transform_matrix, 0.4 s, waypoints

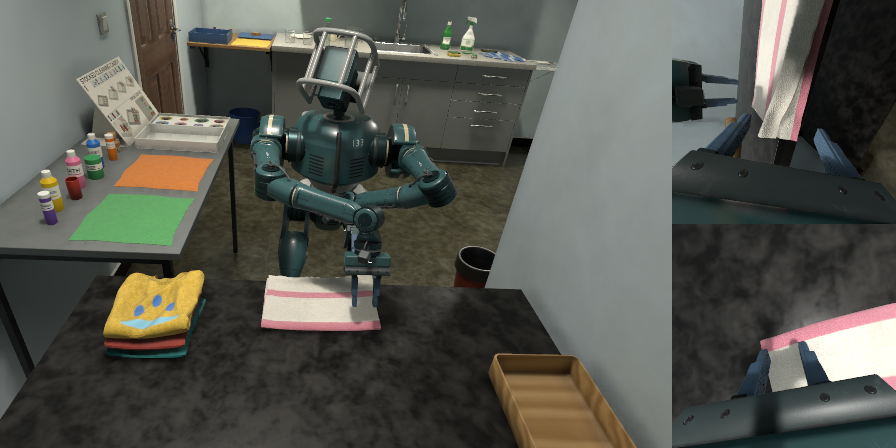R 597 72 812, 38 2 -93, 2 -100 -1, 40. L 383 59 773, 88 0 -47, -47 0 -88, 88. Base. Camera 1429 -74 1540, -85 6 -52, 2 100 8
right matrix: 0.926 0.016 0.376 0.597 0.010 -1.000 0.018 0.072 0.376 -0.013 -0.926 0.812; gripper: 0.040
left matrix: 0.003 -0.471 0.882 0.383 -1.000 0.003 0.005 0.059 -0.005 -0.882 -0.471 0.773; gripper: 0.088
base: 0.000 0.000 0.000

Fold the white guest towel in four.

right matrix: 0.924 0.015 0.382 0.603 0.018 -1.000 -0.002 0.086 0.381 0.009 -0.924 0.794
left matrix: 0.004 -0.362 0.932 0.391 -1.000 0.003 0.005 0.044 -0.004 -0.932 -0.362 0.759; gripper: 0.090
